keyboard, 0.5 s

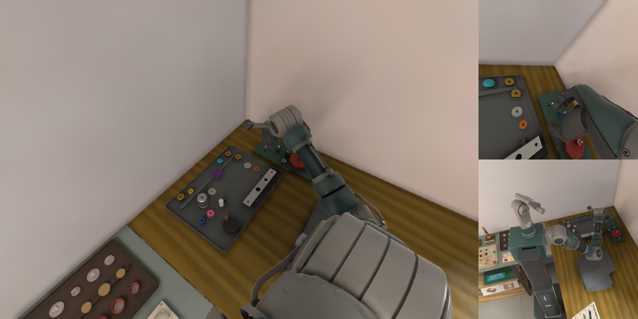R 105 560 574, -1 100 1, -5 -1 100, 29, tips 15 25 125, 24 69 126, 6 69 125, -10 40 66, -21 39 60. Base. Head -46 48. Camera 683, 0 75 67, 100 0 0

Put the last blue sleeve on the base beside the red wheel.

> a77 f1 s86 q12 x1
